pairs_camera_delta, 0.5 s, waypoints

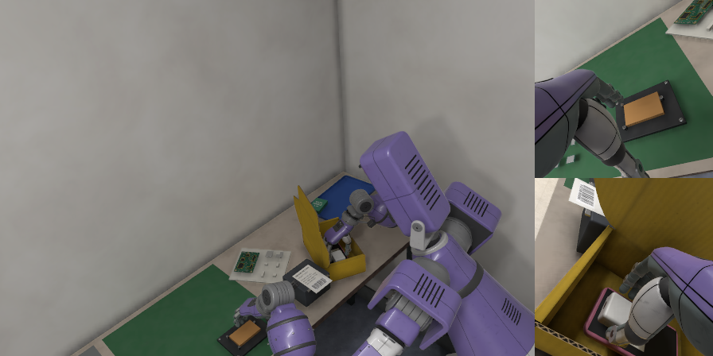R 254 277 1804, 13 83 55, -95 26 -17, 49, tips 15 14 124, 21 79 125, 4 79 125, -13 80 122. L -24 439 1492, 13 83 55, 82 22 -53, 96, tips 15 12 123, 21 -106 124, 4 -106 125, -13 -107 122. Base. Camera 1291, -13 -83 -55

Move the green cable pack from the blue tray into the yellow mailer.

R: position x=-13 y=-70 z=-9 rotation rx=+0.3 ry=+3.8 rz=+2.2 grip=+15 thumb thumb_x=+0 thumb_y=-8 thumb_z=+0 index index_x=+0 index_y=+8 index_z=+0 middle middle_x=+0 middle_y=+9 middle_z=+0 ring ring_x=+0 ring_y=+9 ring_z=+0 | L: position x=+0 y=+0 z=+0
